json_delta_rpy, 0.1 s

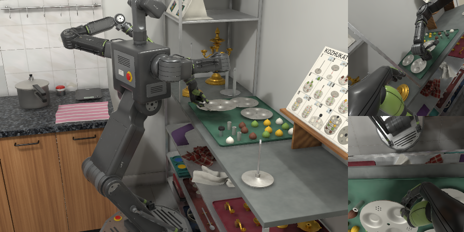R 394 -36 84, 41 -84 -34, -15 30 -94, 0, tips 16 42 122, 24 53 124, 6 55 124, -10 42 56, -22 42 51. L 231 345 313, 12 -11 -99, -72 67 -16, 96, tips 15 12 123, 21 -106 124, 4 -106 125, -13 -107 122, -28 -104 102. Base. Camera -858 -1568 800, 52 77 -37, 83 -56 -1

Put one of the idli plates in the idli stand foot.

{"right": {"position": {"x": -1.7, "y": -5.9, "z": 4.8}, "rotation": {"roll": 0.0, "pitch": 0.1, "yaw": 1.3}}}
